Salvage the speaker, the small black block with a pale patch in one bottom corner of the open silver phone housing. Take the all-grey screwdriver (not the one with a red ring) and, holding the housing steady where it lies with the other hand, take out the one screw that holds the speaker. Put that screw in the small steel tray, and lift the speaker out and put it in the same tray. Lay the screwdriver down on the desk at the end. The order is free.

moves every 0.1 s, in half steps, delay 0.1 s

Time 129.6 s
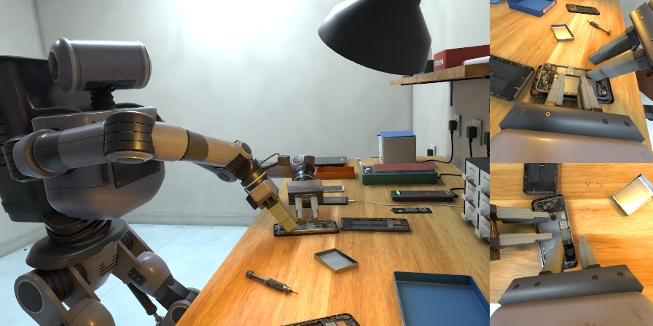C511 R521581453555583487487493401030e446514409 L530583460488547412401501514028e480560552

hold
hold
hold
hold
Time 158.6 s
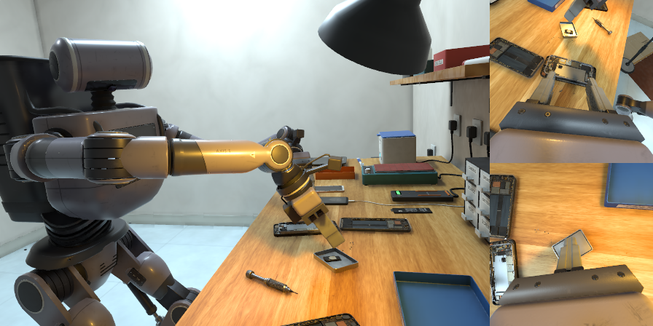C511 R539576414553585499497501400000e440521398 L528568475498559420400499502060e482556569

R500500500500502500526 L499498504500498500500
R497500504498514498500 L496490528504484501500
R494500509495528493500 L493480554508470503500
R494498511493534491500 L491474567510464504500
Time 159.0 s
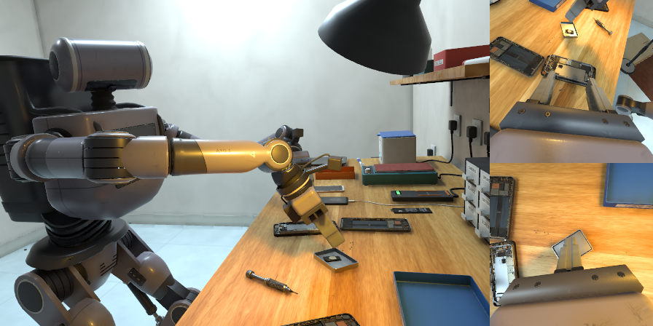C511 R539576414554584497493500400000e440521398 L528567477502560420400499497060e482556572

R496498510493536491500 L491474567512464504500
R494500509495536493500 L489474569512464504500
R494500511495536493500 L489474569512464504500
R494500509493536491500 L489474569512464504500
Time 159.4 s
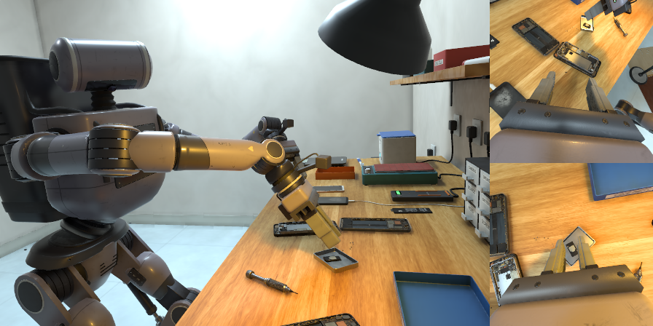C511 R537576416555581479469497405026e441518400 L526561491520566428404498471060e479553586

R494502511493536491500 L489472569510464504500
R492502511495536491500e519492535 L489472571510464504500
R492502511495536493500e522496542 L489474567510466504500
R492502511493536493500 L493484543508478503500
